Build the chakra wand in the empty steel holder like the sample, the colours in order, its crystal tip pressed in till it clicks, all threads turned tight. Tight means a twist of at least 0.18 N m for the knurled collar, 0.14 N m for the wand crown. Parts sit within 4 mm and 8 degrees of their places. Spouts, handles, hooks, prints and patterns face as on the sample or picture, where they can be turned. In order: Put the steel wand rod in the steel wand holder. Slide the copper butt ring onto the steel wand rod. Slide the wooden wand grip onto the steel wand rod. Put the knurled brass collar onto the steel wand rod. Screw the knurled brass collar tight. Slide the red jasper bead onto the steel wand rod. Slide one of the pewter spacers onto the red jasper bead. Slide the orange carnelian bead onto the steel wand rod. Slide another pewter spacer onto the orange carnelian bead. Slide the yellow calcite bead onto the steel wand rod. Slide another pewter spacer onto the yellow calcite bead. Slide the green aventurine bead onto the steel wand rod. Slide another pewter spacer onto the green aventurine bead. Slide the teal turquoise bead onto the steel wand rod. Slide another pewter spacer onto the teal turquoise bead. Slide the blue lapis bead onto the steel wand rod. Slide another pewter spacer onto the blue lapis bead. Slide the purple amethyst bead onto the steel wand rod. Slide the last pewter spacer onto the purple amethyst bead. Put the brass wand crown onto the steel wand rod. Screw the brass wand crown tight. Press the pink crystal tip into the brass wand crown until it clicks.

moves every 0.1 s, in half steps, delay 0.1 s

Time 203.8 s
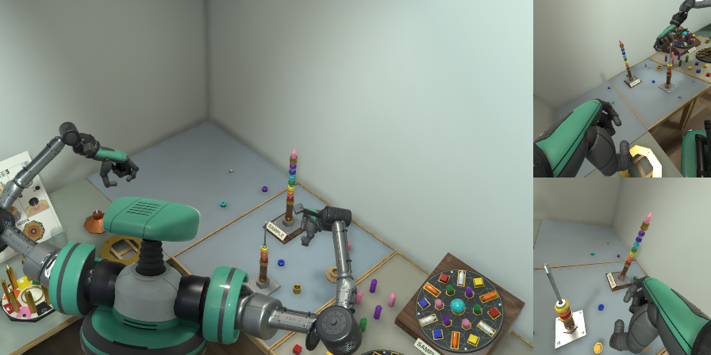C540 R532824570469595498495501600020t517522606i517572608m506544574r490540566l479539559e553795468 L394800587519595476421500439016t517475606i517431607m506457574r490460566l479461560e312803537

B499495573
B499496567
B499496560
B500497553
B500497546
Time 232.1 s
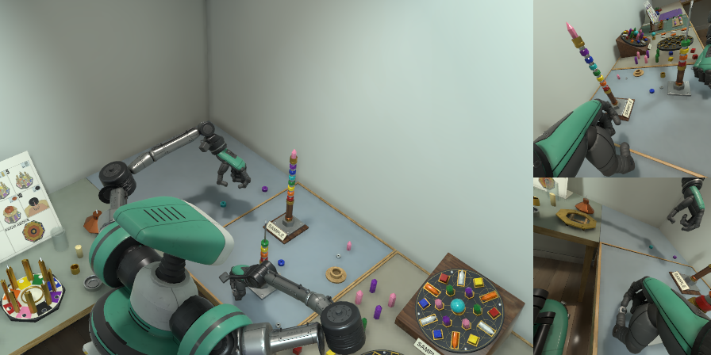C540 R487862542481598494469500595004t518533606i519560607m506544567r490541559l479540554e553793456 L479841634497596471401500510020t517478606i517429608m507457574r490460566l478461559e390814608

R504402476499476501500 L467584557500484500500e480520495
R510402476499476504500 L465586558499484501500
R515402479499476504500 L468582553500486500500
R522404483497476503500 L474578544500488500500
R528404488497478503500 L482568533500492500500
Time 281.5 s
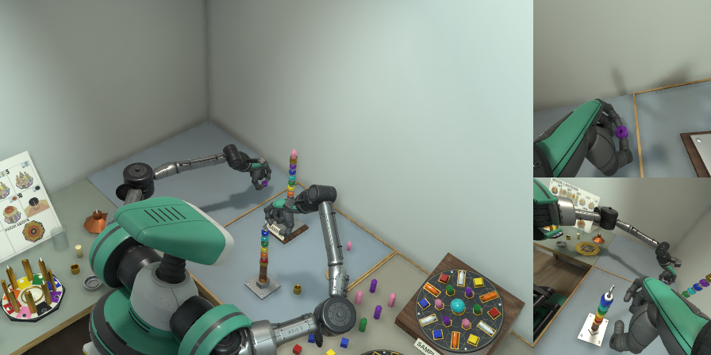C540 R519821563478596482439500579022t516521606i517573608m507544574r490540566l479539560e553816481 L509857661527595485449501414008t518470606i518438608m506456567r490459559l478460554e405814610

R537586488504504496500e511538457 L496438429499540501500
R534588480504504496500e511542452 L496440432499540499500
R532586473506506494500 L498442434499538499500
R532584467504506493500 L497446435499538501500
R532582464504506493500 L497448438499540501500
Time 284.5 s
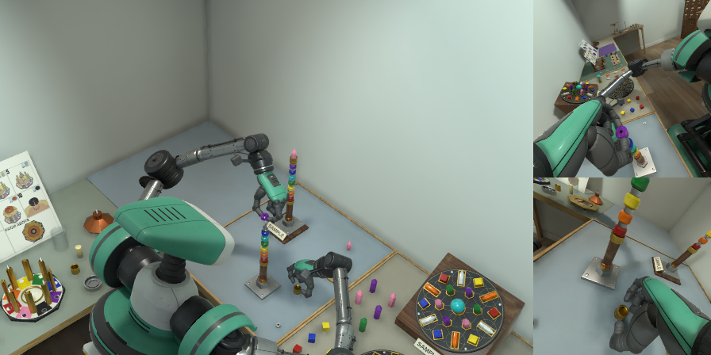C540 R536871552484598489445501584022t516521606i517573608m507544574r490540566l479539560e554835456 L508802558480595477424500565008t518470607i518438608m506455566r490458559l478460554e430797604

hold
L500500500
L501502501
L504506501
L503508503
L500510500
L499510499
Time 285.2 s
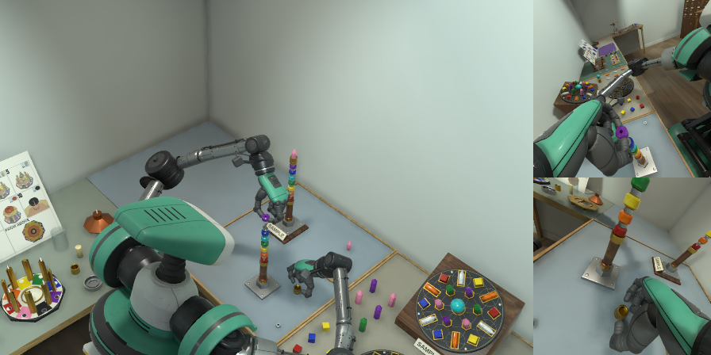C540 R536871552484598489445501584022t516521606i517573608m507544574r490540566l479539560e554835456 L509804559480595477424500565008t518470607i518438608m506455566r490458559l478460554e430798605

L499508499
L500504500
L500502500
L500500500
hold
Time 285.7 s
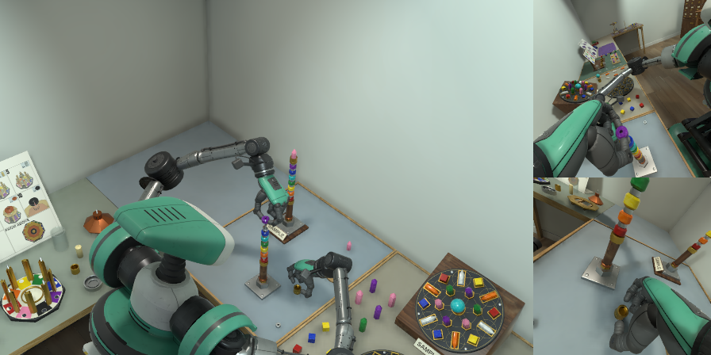C540 R536871552484598489445501584022t516521606i517573608m507544574r490540566l479539560e554835456 L509805559480595477424500565008t518470607i518438608m506455566r490458559l478460554e430799605

L500502500
L499510499
L499518499499500501500
L499526499
L500526500
L500518500
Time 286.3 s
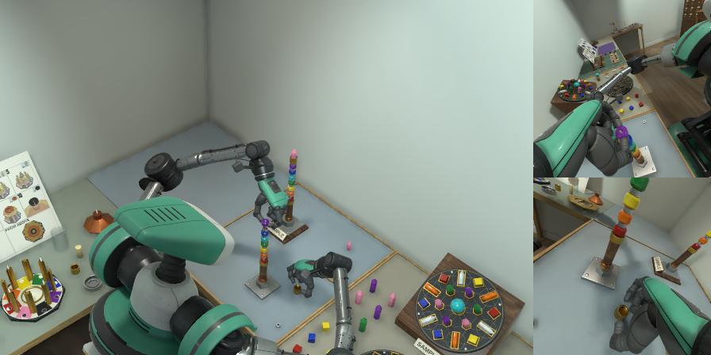C540 R536871552484598489445501584022t516521606i517573608m507544574r490540566l479539560e554835456 L509809559480595476424500565008t518470607i518438608m506455566r490458559l478460554e430801606

L500508500i501503498
Lt500499500i500501500
Lt500501500i500499500
Lt500502500i500499500
Lt500503500i500498500
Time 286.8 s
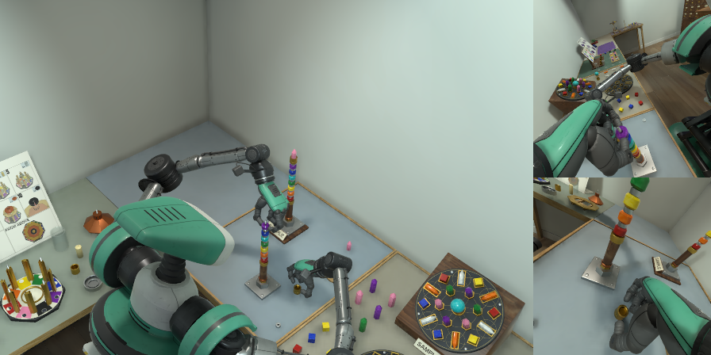C540 R536871552484598489445501584022t516521606i517573608m507544574r490540566l479539560e554835456 L509812559480595476424500565010t518471607i518437608m506455566r490458559l478460554e429803606

Lt500503500i500497500
Lt499507501i499493500m500500502r500500502l500500501
Lt499504499i499494499m500501505l500501503
Lm500500505l500501504
Lm500501505r500500502l501501504
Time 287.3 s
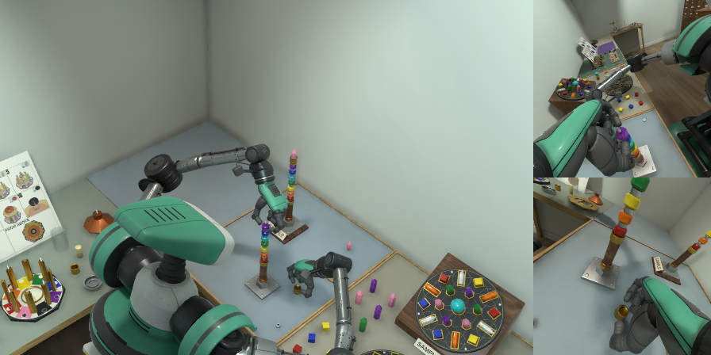C540 R536871552484598489445501584022t516521606i517573608m507544574r490540566l479539560e554835456 L509812559480595476424500565019t517478607i517430608m506456569r490458561l478460556e429803606

Lm500500504
Lt500499500r500500502
L500498500r500500502l500500501
L503498506
L509496511r500500502
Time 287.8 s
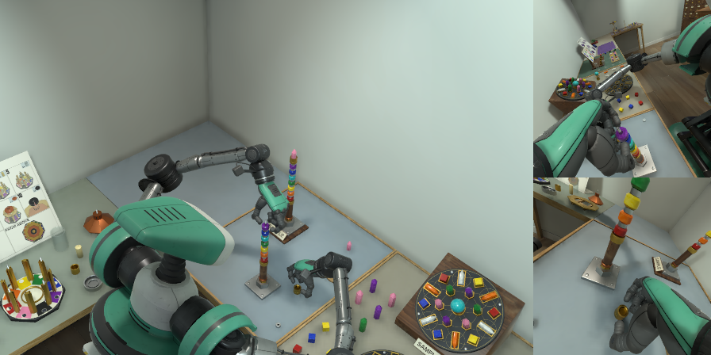C540 R536871552484598489445501584022t516521606i517573608m507544574r490540566l479539560e554835456 L509811559480595476424500565019t517477607i517429607m506456574r490458563l479461559e429802606

L516492515e511490494
L519482513r500501501
L510466498
L498456479r500501501
L483452452t500497499i500503499m500500499r500501500l500500499
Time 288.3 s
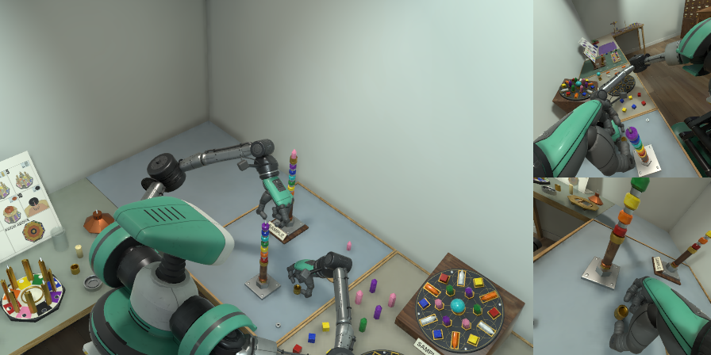C540 R536871552484598489445501584022t516521606i517573608m507544574r490540566l479539560e554835456 L512808561480595476424500565018t517476607i517429607m506456574r490459565l479461559e432800604

L471460432t500499500i500500501m500501500r500501501l501500500
L467484428t500498499i500502499m500500499r499500500l500500499e489484500
L468514432t500501500i500500501m499500500l501500500e480496506
L471548441500498500500t500499500i500502500m500500501
L475570445500492500500t500498500i500503500m500500498r500500498l500500499
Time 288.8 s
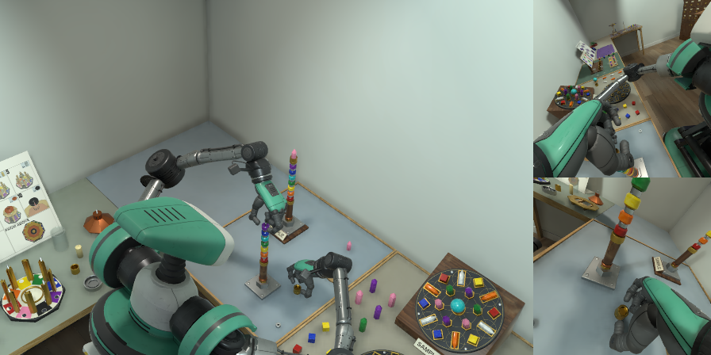C540 R536871552484598489445501584022t516521606i517573608m507544574r490540566l479539560e554834456 L505803544480595477424500565016t517475606i517431607m506456573r490460565l479461559e430797604

L481588454500480500500t500500501i500501500m500500499r501500500
L490590462501470499500t500501500i500499500m500500501r500500501l500500501e465514513
L495586470503464497500t500501500m500500502
L498578473504462499500i500499500r500500501
L501572476504462499500
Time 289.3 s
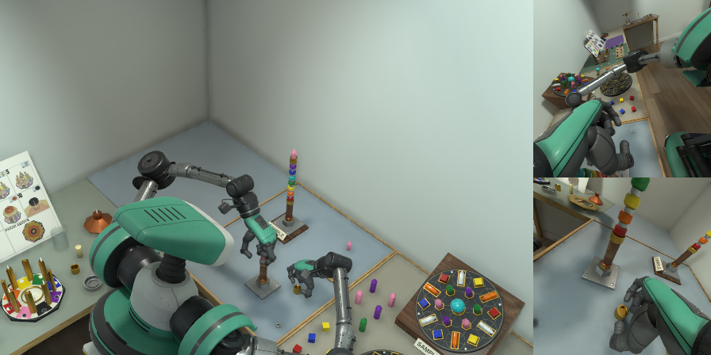C540 R536871552484598489445501584022t516521606i517573608m507544574r490540566l479539560e554835456 L502825534486596474411500546016t517475606i517431608m506457574r490460566l479461559e422800607

L504568479504462499500
L508564480504462499500
L513562479504462499500
L515562479504462499500
L520562477506462500500e547484484
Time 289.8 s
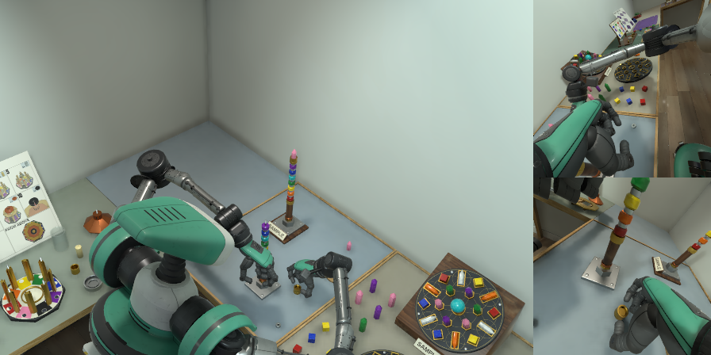C540 R536871552484598489445501584022t516521606i517573608m507544574r490540566l479539560e554835456 L505843528496597475401500513015t517475606i517431608m506457574r490460566l479461560e426799606

L525560477506462500500
L528560477506462500500
L532562476506462500500
L535566476506462500500
L534566477503466500500
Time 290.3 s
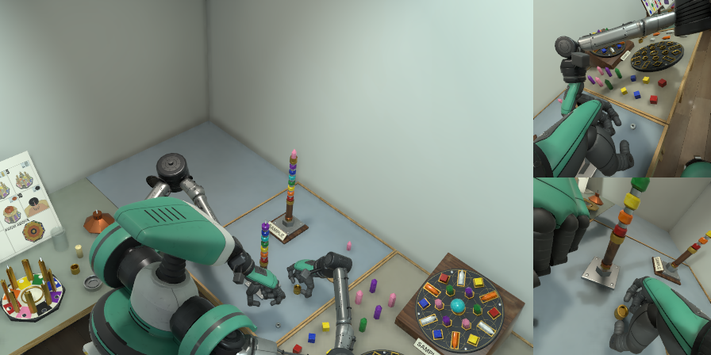C540 R536871552484598489445501584022t516521606i517573608m507544574r490540566l479539560e554835456 L513860522504598479402499480015t517475606i517431608m506457574r490460566l479461560e444800598

L528562480503472500500
L518550487503480500500e546522467
L510538493503488500500e528514480
L504522499500494500500e513508490
L500512500500496500500e506506497
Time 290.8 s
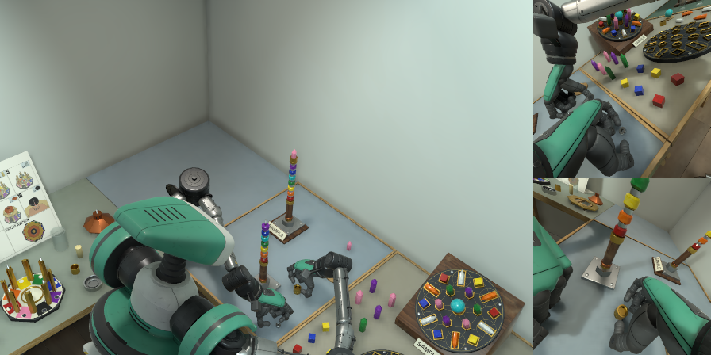C540 R536871552484598489445501584022t516521606i517573608m507544574r490540566l479539560e554835456 L518873519507598482408500462015t517475606i517431608m506457574r490460566l479461560e455805592

hold
hold
hold
L500500500
L503502503
L506504506
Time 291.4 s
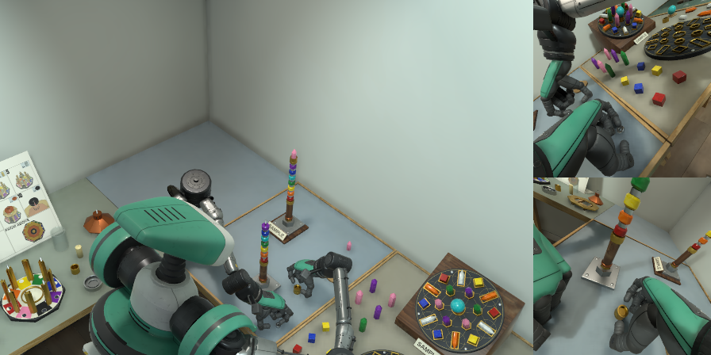C540 R536871552484598489445501584022t516521606i517573608m507544574r490540566l479539560e554835456 L519874519507598482408500460015t517475606i517431608m506457574r490460566l479461560e455805592

L506506506
L506506506
L504506504
L506506506t500497500i500503500
L506506506t500498499i500502499m500500499r500500499l500500499
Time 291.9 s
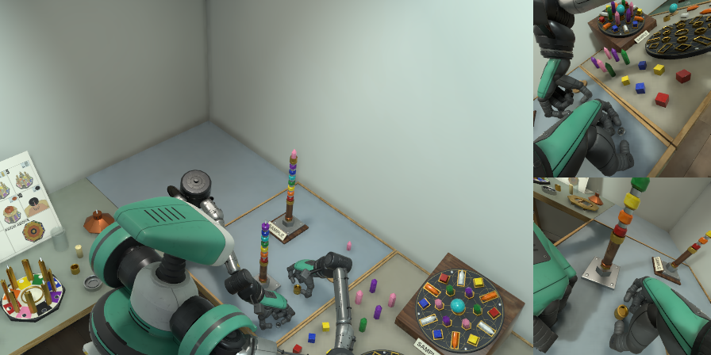C540 R536871552484598489445501584022t516521606i517573608m507544574r490540566l479539560e554835456 L520876521507598482408500460015t517474606i517431608m506457574r490460566l479461560e455806592

L507506504t500500501i500501500m500500499l501500500
L504506501t500501500i500501500m500500501r499500500l501500500
L500508500t500498500i500503500m500500498r500500498l500500499
L499510499t500498500i500501500m500500501r500500501l500500501
L499510499t500498499i500502499m500500499r501500500l500500499
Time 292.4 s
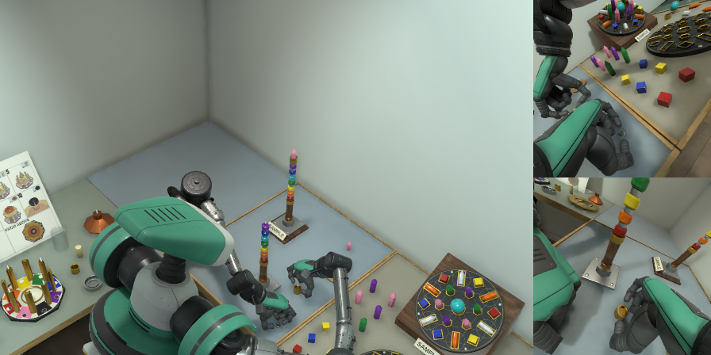C540 R536871552484598489445501584022t516521606i517573608m507544574r490540566l479539560e554835456 L521878521508598482408500460012t517472606i517435607m506457573r490460565l479461559e455808592

L500498500t500497499i500502499m500500498r500499498l500500498
L500498500m500500497r500500497
Li500502500m500500497l501500497
Lm500500497r500500497
Lt501499500m500500497l501499498
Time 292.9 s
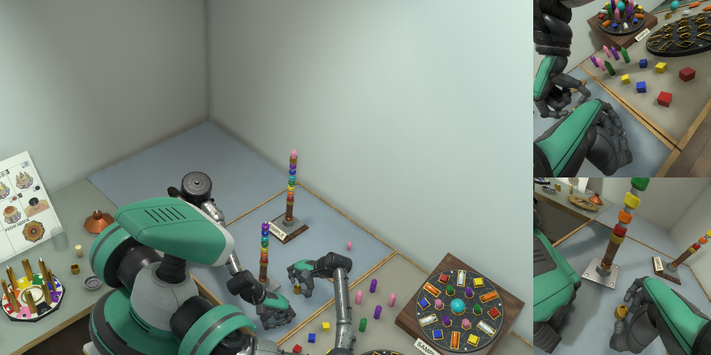C540 R536871552484598489445501584022t516521606i517573608m507544574r490540566l479539560e554835456 L522878521507598482408500460007t517469605i518437606m506457570r490460563l479461556e455808592

Lm500500497r500499497l500499498
Lt500498501i500503501m500500506r500500505l500500504
Lt500496501l500501505
Li501504501
L497500500t500498501i500505501
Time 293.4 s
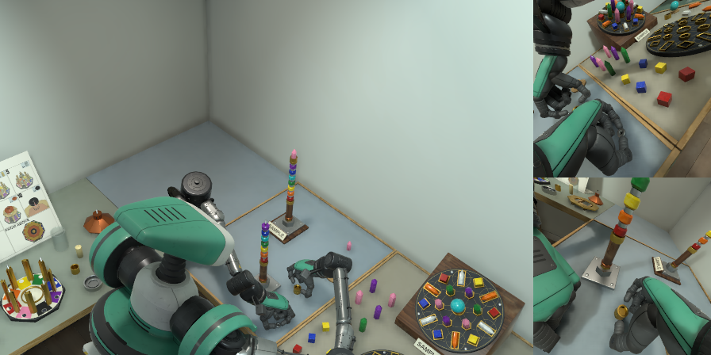C540 R536871552484598489445501584022t516521606i517573608m507544574r490540566l479539560e554835456 L521878521507598482408500460004t517467606i518439608m506457573r490460565l479461559e455808592

Lt500501499i500502499m500499500
L500502500t500499498i500502498m500500497r500500497l500500498
hold
Lt500496499i500503499m500500497l501500497
Lm500500497r500500497l501500497
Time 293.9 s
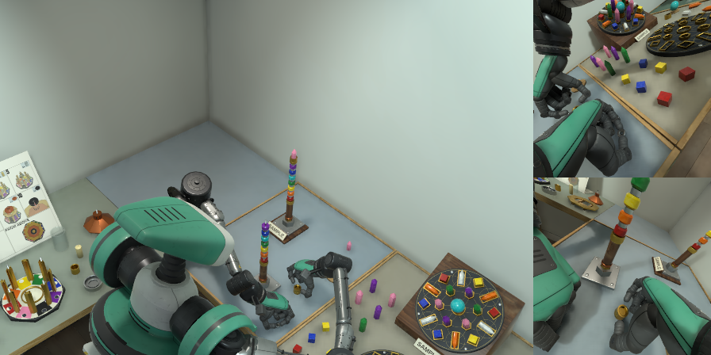C540 R536871552484598489445501584022t516521606i517573608m507544574r490540566l479539560e554835456 L521878521507598482408500460003t518466605i518440607m506457572r491460564l479461558e455808592

Lm500500497
Lm500500497r499500497l500499498
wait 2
Lm500499498r500499499l500499499
hold
L499496499500502500500
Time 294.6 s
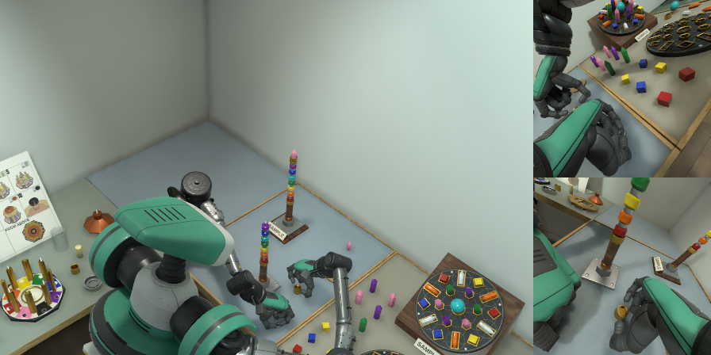C540 R536871552484598489445501584022t516521606i517573608m507544574r490540566l479539560e554835456 L521878521507598482408500460003t517466606i518440608m506456566r490459560l479459554e455808592

L496488501
L493474504500506500500
L485456510500510500500
L468436519499516499500e447460532
L454420527499524499500
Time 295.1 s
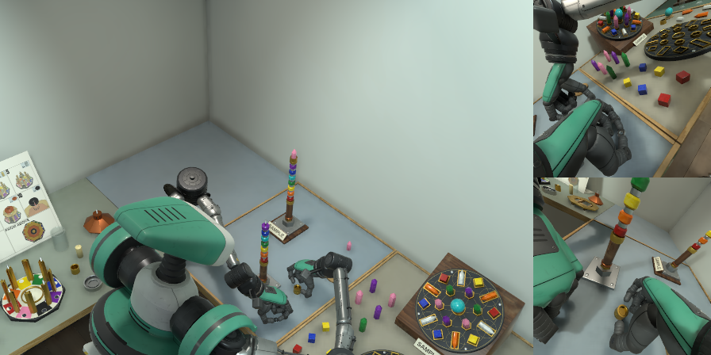C540 R537871552484598489445500584022t516521606i517573608m507544574r490540566l479539560e554835456 L518869523506598482406500467003t517466606i518440608m506455566r490459560l478459554e449803596

L449412532499530499500
L455408532497534500500
L468404527497538500500
L480400523499540501500e431474516
L496400518499540501500e456480508
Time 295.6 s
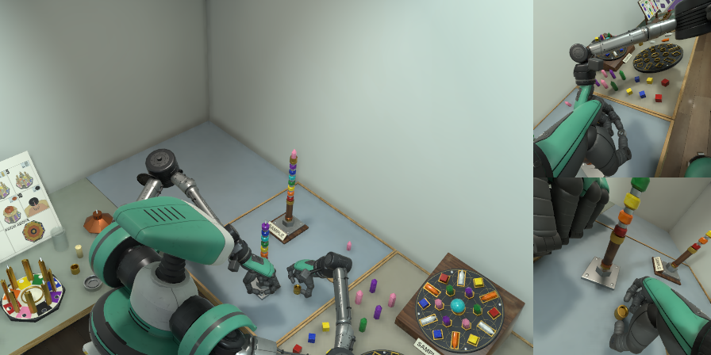C540 R536871552484598489445501584022t516521606i517573608m507544574r490540566l479539560e554835456 L507845531501598480400500497003t517466606i518440608m506455566r490459560l478459554e426794605

L509400514497540500500e480490503
L517402514497538500500e500496500
L523404517497538500500e514498497
L524404521497540500500e527498493
L521406527497540500500e531498491
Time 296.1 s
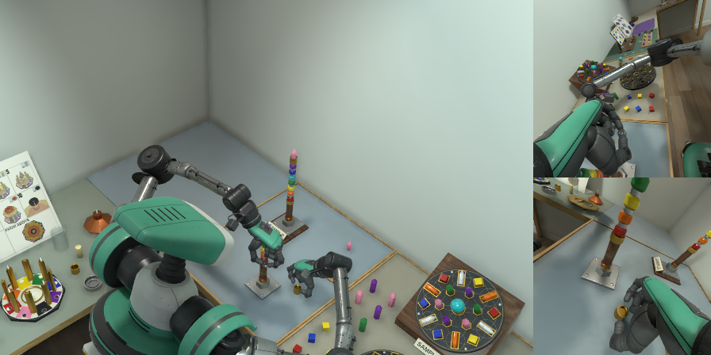C540 R536871552484598489445501584022t516521606i517573608m507544574r490540566l479539560e554835456 L511819535493598479405500532003t517466606i518440608m506455566r490459560l478459554e427793604

L515410542499538501500
L505418558499536501500
L489434576499532501500
L481454582497528500500
L478478574499522499500e487508507
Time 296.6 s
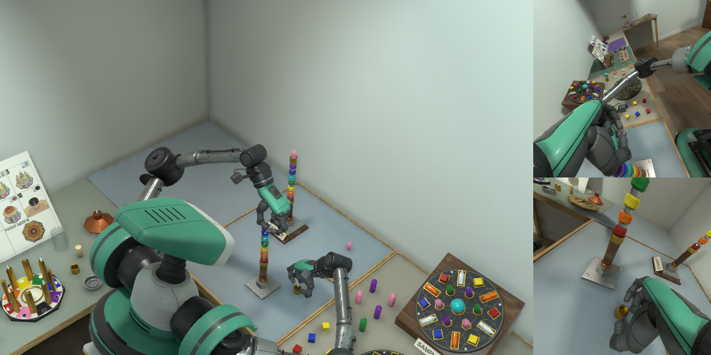C540 R536871552484598489445501584022t516521606i517573608m507544574r490540566l479539560e554835456 L510800551486597480419500559003t517466606i518440608m506455566r490459560l478459554e430794603

L484498554500514500500
L493510530501508501500
L500514511
L503510503501502501500
L501506499
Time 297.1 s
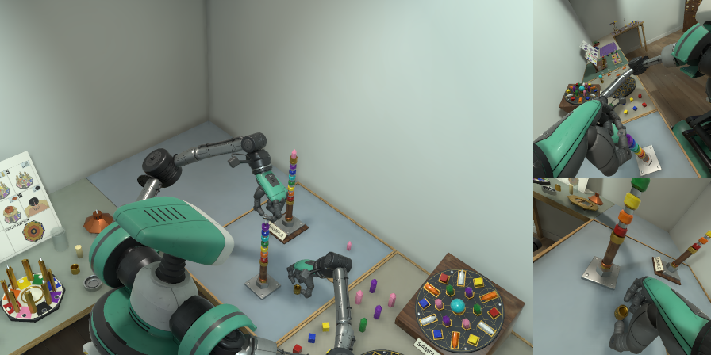C540 R536871552484598489445501584022t516521606i517573608m507544574r490540566l479539560e554835456 L508802559484597481424500565003t517466606i518440608m506455566r490459560l478459554e429796604

hold
L499500499
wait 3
R499502501 L500502500
R500506503 L501506499
R501510504 L503508500
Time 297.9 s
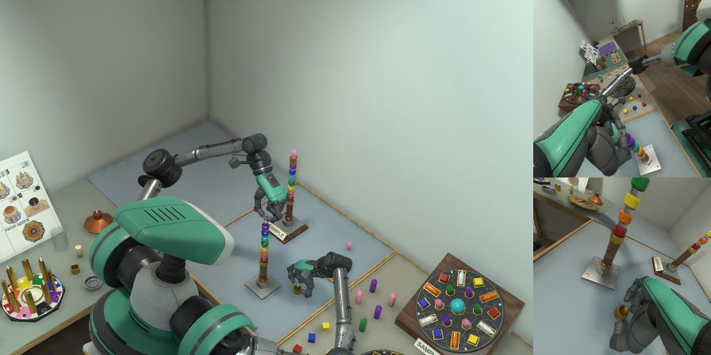C540 R536871552484598489445501584022t516521606i517573608m507544574r490540566l479539560e554835456 L508802559484597482424500565003t517466606i518440608m506455566r490459560l478459554e429796605

R501510504 L500510500
R500508506 L500510500
R500508506t500501500i500498500 L500510500
R499508504i500498499 L500506500
R499510501t501503500i501497499m500500498r500500498l500501498
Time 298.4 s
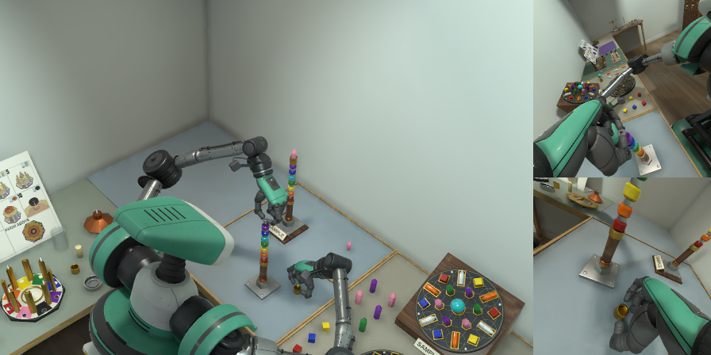C540 R537874553484598489445501584021t516522606i517572608m507544574r490540566l479539560e554836457 L509805559484597482424500565003t517466606i518440608m506455566r490459560l478459554e429798605

R500510500i500498500m500500501r500499500l500501500
R500510500i500498500m499500500r500500499l500500499
R500506500t500499500i500500501m500500501r500500501l500500501
Rt499500500i500499500
Rt500500501i500501500
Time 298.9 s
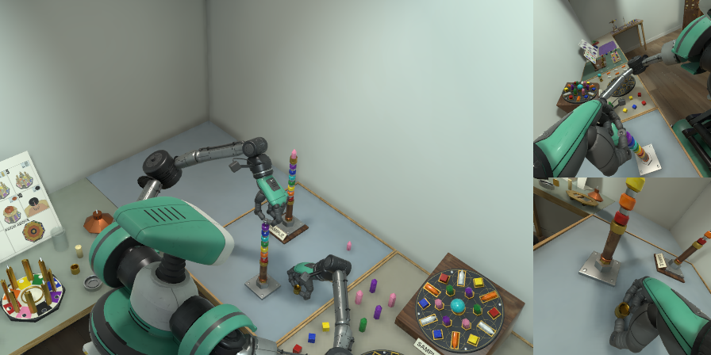C540 R537876553484598489445501584018t517524606i517569608m506544574r490540566l478539559e553837457 L509805559484597482424500565003t517466606i518440608m506455566r490459560l478459554e429798605

Rt500501500
Rt500501500i500498500
Rt501505500i501495501 L499506499
Ri501495500 L499512499497500500500
Ri501495500 L500514500
Rt500502500i500495500 L500508500t501498499
Rt500498499i500499499 Lt500499500i500501500
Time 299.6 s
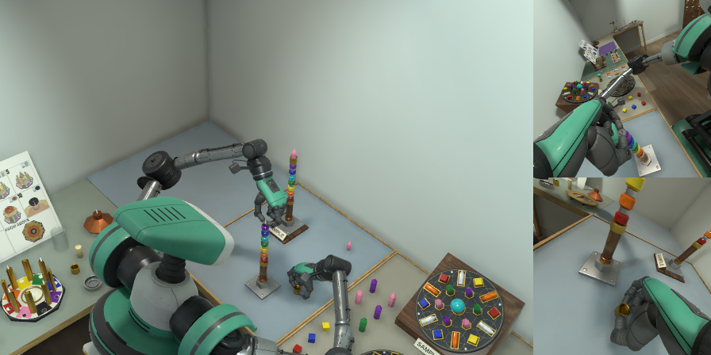C540 R537876553484598489445501584011t518528607i518565608m507544574r490540566l478539560e553837457 L509808559484597480424500565003t517466606i518440608m506455566r490459560l478459554e428799606

Rt499500498i500498498m500500498r500500498l501500498 Lt500501500i500499500
Rm500500497r500500497
Rt500503499i500497499m500500497l501500497 Lt500502501i500498500
Rm500500497r500500497 Lt500503500i500496500m500500501r500500501l500500501
Rm500500497r500500497l500500498 Lt500506501i499493500m500501504r500500502l500501502
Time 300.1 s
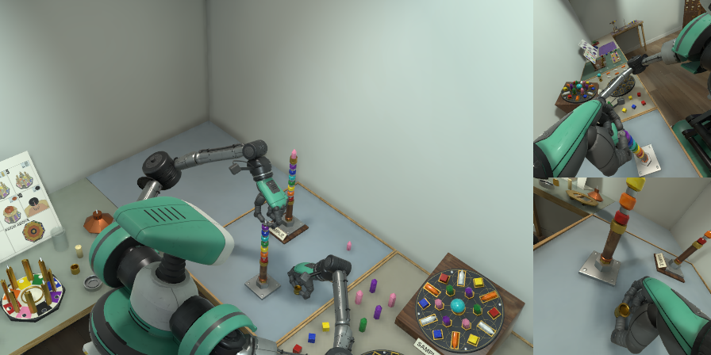C540 R537876553484598489445501584010t517528606i518563607m507544571r490540563l479539557e553837457 L509808559484597481424500565006t517468607i518439608m506455566r490459560l478459554e428799606

Rm500500497l500500498 Lm500500505r500499503l501502503
Rm500500497r500501498l500500498 Lt500503500m500500506r500499503l501501504
Rl500501498 Lm500500504r500500502l501501503
Lm500501503r500500502l500500502
Rr500501499
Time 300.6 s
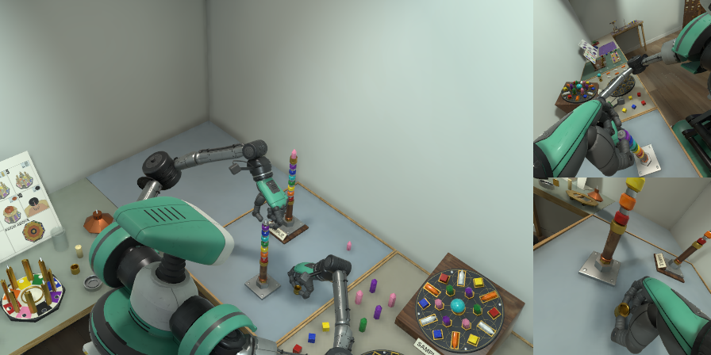C540 R537876553484598489445501584010t518529606i518564607m507544567r490541560l479540554e553837457 L509808559484597481424500565014t517473607i517432608m506457573r490458564l479461559e428799606

Lt500502500i500499500r500501501l500500501
L500496503t499507500i499494499r500501501
L504494507500498500500t499507500i499494499
R500496500 L506488517500496500500r500501501
R500490500 L507486527500494500500i500498500
R499472499 L498490551499486501500
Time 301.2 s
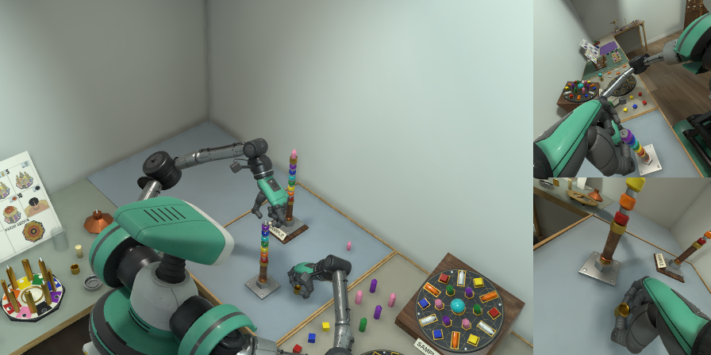C540 R537876553484598489445501584010t518529606i518564607m507544567r490541559l479541554e553836457 L510806561484597480423500563024t517481606i516426607m506457574r490460565l479461559e428799605

R499454499501498501500 L487500574499478501500e455500512
R499430496 L466508587499470501500
R499412493500498500500t500502499i501496499 L450512585499466501500
R497398492e509460508 L434506570497462503500
R497394492500496500500e509456511 L423496553497462503500
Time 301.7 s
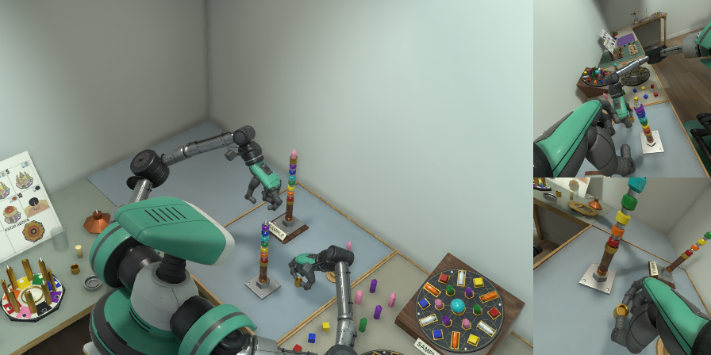C540 R537860552484598490444500583009t518529606i518563608m507544567r490541559l479541554e555830458 L502807580489596475410500543024t516481606i517426607m506457574r490460566l479461559e411801609

R496392490 L411484533499462501500
R494392489500496500500 L405478522499464501500
R489392489 L408474514499468501500
R484394490499498499500 L417474511497474500500
R477396492499496499500e500452525 L431480508499482501500
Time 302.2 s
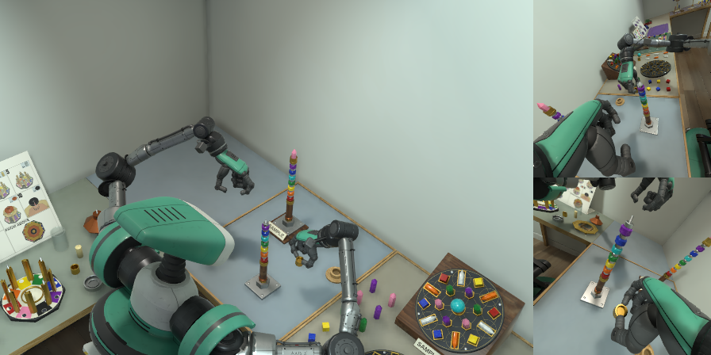C540 R535832550484598490442500582009t518529606i518563608m507544567r490541559l479541554e556820462 L480803587497595470401501512024t516481606i517426607m506457574r490460566l479461559e385804606

R470398496e497450528 L446484506499488501500
R458404503499496501500e495452537 L466490503499492501500
R445410510e491454544 L480494503
R432424520500498500500e488456547
R425434528500498500500
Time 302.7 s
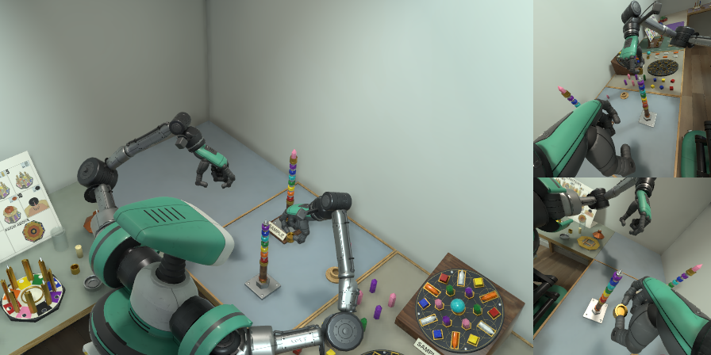C540 R524807550485598488440500580009t518529606i518563608m507544567r490541559l479541554e554807472 L469800589500595469400501503024t516481606i517426607m506457574r490460566l479461559e378805604

R431458530500498500500
R445480527
R466500520
R480508514
R490508507
